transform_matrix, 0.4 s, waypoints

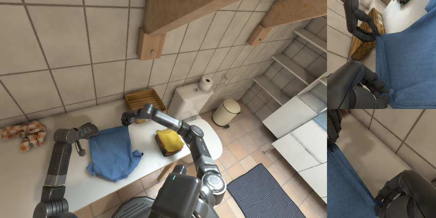R 590 -76 83, -12 20 -97, 92 39 -3, 0, tips 16 43 122, 21 56 125, 4 55 124, -12 52 122, -27 54 110. L 589 131 81, 27 -3 -96, -22 97 -9, 0, tips 15 -41 123, 20 -56 125, 4 -54 125, -12 -50 122, -27 -52 110. Base. Camera 82 175 994, 45 -47 -76, -48 -84 23
right matrix: -0.368 0.922 -0.121 0.590 0.900 0.386 0.202 -0.076 0.233 -0.035 -0.972 0.083; gripper: 0.000; thumb: 0.016 0.043 0.122; index: 0.021 0.056 0.125; middle: 0.004 0.055 0.124; ring: -0.012 0.052 0.122; little: -0.027 0.054 0.110
left matrix: -0.940 -0.215 0.265 0.589 -0.231 0.973 -0.028 0.131 -0.252 -0.088 -0.964 0.081; gripper: 0.000; thumb: 0.015 -0.041 0.123; index: 0.020 -0.056 0.125; middle: 0.004 -0.054 0.125; ring: -0.012 -0.050 0.122; little: -0.027 -0.052 0.110
base: 0.000 0.000 0.000

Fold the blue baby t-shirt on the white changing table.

right matrix: -0.367 0.917 -0.156 0.614 0.904 0.392 0.173 -0.077 0.220 -0.077 -0.973 0.055; gripper: 0.001; thumb: 0.016 0.048 0.120; index: 0.020 0.051 0.123; little: -0.027 0.055 0.110
left matrix: -0.925 -0.260 0.278 0.613 -0.271 0.962 -0.003 0.130 -0.267 -0.078 -0.961 0.054; thumb: 0.016 -0.049 0.120; index: 0.020 -0.049 0.123; middle: 0.004 -0.053 0.124
